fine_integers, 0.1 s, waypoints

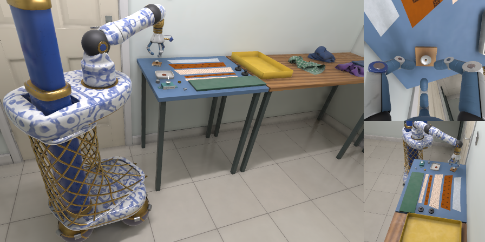R 647 190 865, 1 -1 -100, -100 -8 -1, 43, tips 0 -29 133, 25 15 133, -26 14 133. Base. Camera -520 -862 1404, 69 47 -56, 61 -79 10
64742,18995,86538,23049,-21334,139,4277,0,-2938,13268,2534,1472,13271,-2584,1417,13264,0,0,0

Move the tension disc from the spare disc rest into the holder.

64551,18693,84232,22948,-21405,215,4267,0,-2931,13268,2540,1485,13263,-2590,1429,13257,-13,-24,-3
